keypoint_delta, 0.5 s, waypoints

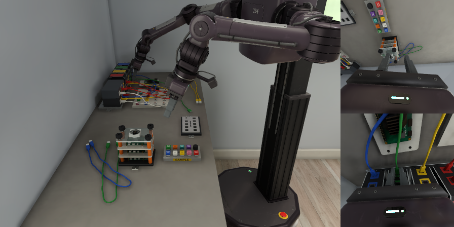R -253 591 1619, -38 92 2, -4 0 -100, 11. L -13 392 761, -36 93 9, -26 -1 -97, 40. Base. Camera 640, -1 47 88, 100 3 0

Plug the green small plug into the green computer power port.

R504503500500500488501500510 L500500499499500502499499502 B500500500
